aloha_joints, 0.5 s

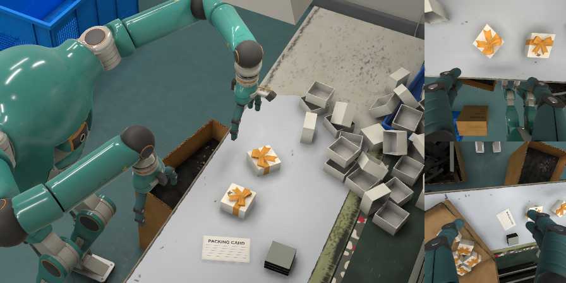R joints 135 71 -76 105 115 -89 -22, 486 -120 995, 5 17 -98, 2 98 17, 110, tips 0 -65 146, 12 63 147, -12 63 147. L joints 123 81 -77 98 -76 95 -45, 536 279 934, 3 0 -100, 0 -100 0, 117, tips 0 67 147, 12 -67 148, -12 -67 148. Torso joints 343. Camera 968 -868 2157, -28 62 -73, 89 45 4
[2.154, 1.417, -1.345, 1.707, -1.325, 1.656, -0.781, 0.93, 0.000, 0.067, 0.147, 0.012, -0.067, 0.148, -0.012, -0.067, 0.148, 2.352, 1.231, -1.325, 1.834, 2.007, -1.554, -0.383, 0.88, 0.000, -0.065, 0.146, 0.012, 0.063, 0.147, -0.012, 0.063, 0.147, 0.343]

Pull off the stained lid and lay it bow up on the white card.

[2.133, 1.152, -1.404, 1.663, -1.484, 1.481, -0.582, 0.87, 0.000, 0.063, 0.146, 0.012, -0.064, 0.147, -0.012, -0.064, 0.147, 2.155, 1.481, -1.224, 2.069, 2.037, -1.148, -0.414, 0.63, 0.000, -0.051, 0.146, 0.012, 0.043, 0.147, -0.012, 0.043, 0.147, 0.344]
